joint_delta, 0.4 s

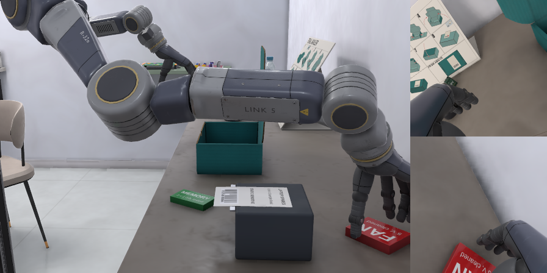R joints 59 63 -50 38 73 -68 -58, 565 -536 32, -1 0 -100, 94 34 0, 87, tips 15 -4 124, 21 98 127, 4 98 125, -13 99 121, -28 98 105. L joints 76 75 -92 124 53 -68 41, 430 230 132, 0 0 -100, -99 17 0, 96, tips 15 12 123, 21 -106 124, 4 -107 125, -13 -107 122, -28 -104 102. Torso joints 624. Base. Camera 135 -1070 342, 27 93 -26, 96 -28 -1

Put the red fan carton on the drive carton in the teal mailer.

R494491503486499513485500t500500500i500504498m500500500l500500500 Lt500500500i500500500m500500499r500500500l500500500 B500500500
